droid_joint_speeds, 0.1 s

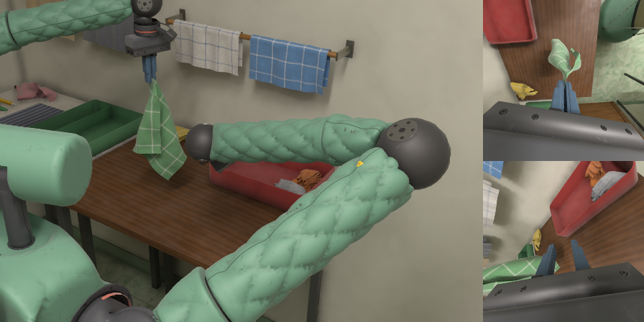R joints 128 32 -112 129 -126 57 -40, 681 46 217, 75 34 -57, -11 -78 -62, 30. L joints 135 50 -108 100 120 -102 -57, 697 290 370, 0 0 -100, -96 28 0, 2. Torso joints 456. Camera -357 -710 903, 73 48 -48, 56 -83 2

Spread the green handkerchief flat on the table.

[-0.13, 0.10, 0.15, -0.06, 0.35, -0.22, 0.15, 0.73, -0.02, 0.00, 0.02, 0.00, -0.03, -0.03, -0.16, 0.97, 0.001]
